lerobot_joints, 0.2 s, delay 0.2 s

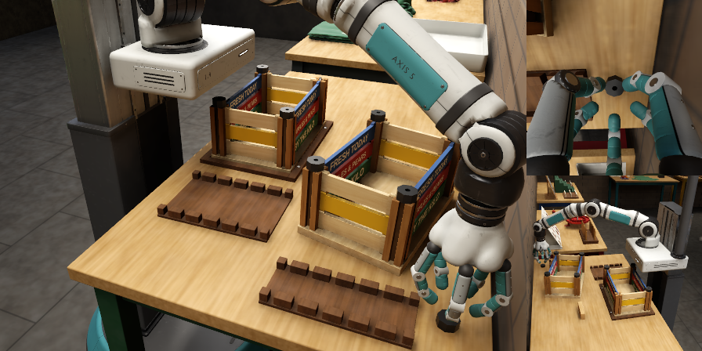R joints 26 70 49 0 61 30, 708 -317 58, 0 0 -100, 56 -83 0, 47, tips 0 -31 146, 29 -10 147, 18 25 146, -18 25 147, -29 -9 146. Torso joints 723. Base. Camera 630 -880 558, -32 80 -51, 93 38 0
{"j1.pos": 26.1, "j2.pos": 70.3, "j3.pos": 48.5, "j4.pos": 0.0, "j5.pos": 60.9, "j6.pos": 30.0, "grip.pos": 29, "thumb_x.pos": 0.0, "thumb_y.pos": -31.5, "thumb_z.pos": 146.3, "index_x.pos": 29.3, "index_y.pos": -9.6, "index_z.pos": 147.0, "middle_x.pos": 18.3, "middle_y.pos": 25.2, "middle_z.pos": 146.2, "ring_x.pos": -18.2, "ring_y.pos": 25.4, "ring_z.pos": 146.7, "little_x.pos": -29.2, "little_y.pos": -9.3, "little_z.pos": 146.3, "t1.pos": 723.0, "forward.pos": 0.0, "left.pos": 0.0, "turn_left.pos": 0.0}

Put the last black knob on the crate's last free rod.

{"j1.pos": 26.1, "j2.pos": 73.6, "j3.pos": 46.5, "j4.pos": 0.0, "j5.pos": 59.7, "j6.pos": 30.0, "grip.pos": 29, "thumb_x.pos": 0.0, "thumb_y.pos": -30.9, "thumb_z.pos": 146.8, "index_x.pos": 27.7, "index_y.pos": -9.0, "index_z.pos": 147.0, "middle_x.pos": 19.0, "middle_y.pos": 25.1, "middle_z.pos": 146.1, "ring_x.pos": -17.7, "ring_y.pos": 24.3, "ring_z.pos": 146.8, "little_x.pos": -28.7, "little_y.pos": -9.3, "little_z.pos": 146.8, "t1.pos": 723.0, "forward.pos": -0.2, "left.pos": -0.2, "turn_left.pos": 0.0}
